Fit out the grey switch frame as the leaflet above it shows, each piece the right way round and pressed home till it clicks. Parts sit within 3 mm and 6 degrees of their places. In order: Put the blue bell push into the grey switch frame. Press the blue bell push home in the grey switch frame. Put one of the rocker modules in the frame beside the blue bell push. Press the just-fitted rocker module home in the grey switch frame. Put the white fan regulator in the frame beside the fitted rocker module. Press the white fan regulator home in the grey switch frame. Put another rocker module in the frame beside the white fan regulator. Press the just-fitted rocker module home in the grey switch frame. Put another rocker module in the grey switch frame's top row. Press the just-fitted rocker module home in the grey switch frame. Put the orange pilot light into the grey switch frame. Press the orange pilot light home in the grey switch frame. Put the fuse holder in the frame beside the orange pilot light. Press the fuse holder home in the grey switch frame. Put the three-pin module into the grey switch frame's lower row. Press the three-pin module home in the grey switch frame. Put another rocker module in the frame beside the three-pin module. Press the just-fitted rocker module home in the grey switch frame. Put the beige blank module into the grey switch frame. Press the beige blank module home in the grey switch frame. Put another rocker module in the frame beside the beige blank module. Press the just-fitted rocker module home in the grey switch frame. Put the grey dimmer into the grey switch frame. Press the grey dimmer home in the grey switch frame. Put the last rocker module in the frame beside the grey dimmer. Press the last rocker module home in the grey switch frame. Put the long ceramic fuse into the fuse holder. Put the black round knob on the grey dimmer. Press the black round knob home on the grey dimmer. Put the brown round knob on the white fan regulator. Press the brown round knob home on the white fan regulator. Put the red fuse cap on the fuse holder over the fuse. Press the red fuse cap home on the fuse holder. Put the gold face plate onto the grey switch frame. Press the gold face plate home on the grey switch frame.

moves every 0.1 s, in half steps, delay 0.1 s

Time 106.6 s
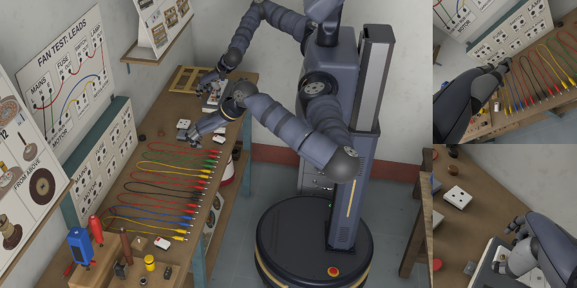C539 R479768661500600500403500526039t514510624i515585625m507543574r490540566l478539559e537700727 L486718523500600500599500484000t564404580i523420605m505416611r487422606l469431591e568694468

R435500433t501501500e435500433
R436502432e438500428
R438506433
R443514439
R454520454
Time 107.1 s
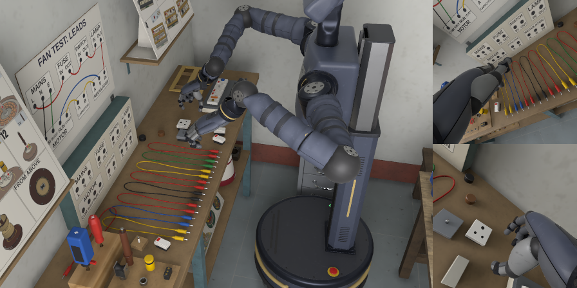C539 R463768645500600500403500526037t515511624i515583625m507543574r490540566l478539559e519701708 L486718523500600500599500484000t564404580i523420605m505416611r487422606l469431591e569693468

R473522473
R488520486
hold
R500502500
hold
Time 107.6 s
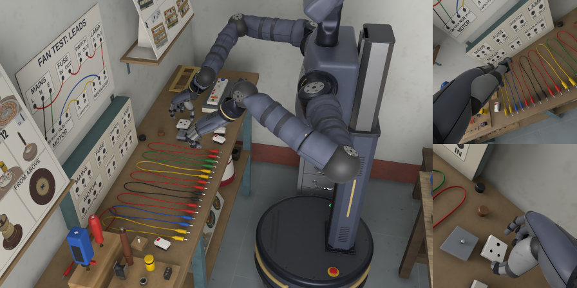C539 R454773636500600500403500526038t515511624i515583625m507543574r490540566l478539559e514705700 L486718523500600500599500484000t564404580i523420605m505416611r487422606l469431591e569693468

hold
R502510501
R503522500
R502528501e498508496
R500526500t500503500i500495500
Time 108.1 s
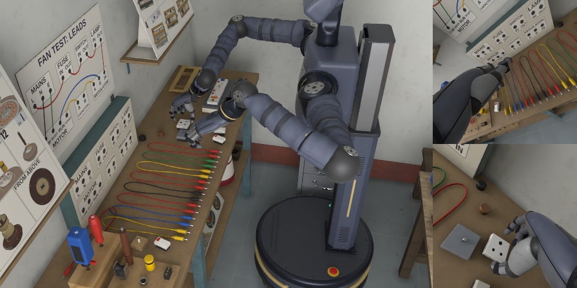C539 R455776636500600500403500526038t515511624i515583625m507543574r490540566l478539559e514706700 L486718523500600500599500484000t564404580i523420605m505416611r487422606l469431591e569693468

R500518500t500511500i500487500
R500512500t500511500
Rt500510500i500495500
Rt500500499
Rt500504499i501494499m500500499r500500499l501500499
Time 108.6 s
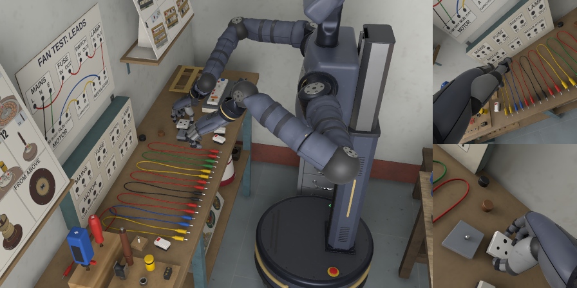C539 R454780635500600500403500526026t515518625i515575625m507543574r490540566l478539559e514708699 L486718523500600500599500484000t564404580i523420605m505416611r487422606l469431591e568694468

Rt501509498i502488498m500500497r500500497l501500497
Rt501511499i502487498
R502500501t501513498i501487498m500500497r500500497
R502486501i501487498m500500497r500500497l501501498
R502468504m500500497l501501498
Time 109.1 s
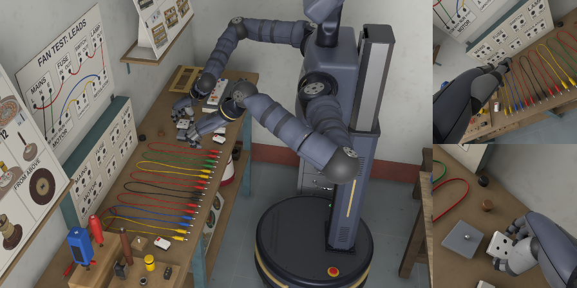C539 R455780636500600500403500526025t515518624i515573625m507543570r490540562l479539556e514708699 L486718523500600500599500484000t564404580i523420605m505416611r487422606l469431591e568694468

R509446514502500501500m500500497r500500497l500501498
R519434528
R533438551502498501500m500500497r500501497l500500498e531460552
R545452567503496502500e545462567 Le503498500
R551468576503496502500m500500497r500501498l500501498e556472573
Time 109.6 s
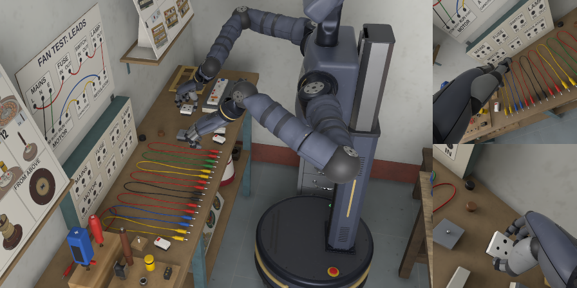C539 R460765644499600502403498525025t515518624i515573625m507543566r490541558l479540553e519700707 L486718523500600500599500484000t564404580i523420605m505416611r487422606l469431591e569693468

R553484580504498501500
R552492582504498501500
R554498583503496502500m500501499r499501499l500501499
R554500583503496502500e585500564
R554500583504498501500e590498560
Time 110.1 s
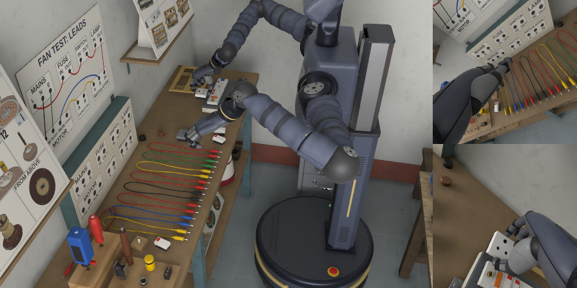C539 R475761667496600505403495522025t515518624i515573625m507544563r490542557l478542551e537697727 L486718523500600500599500484000t564404580i523420605m505416611r487422606l469431591e569694468

R551498576503498502500m500501500r500501499e593500552
R547500568503498502500
R534500552504498501500
R521500535
R510500517
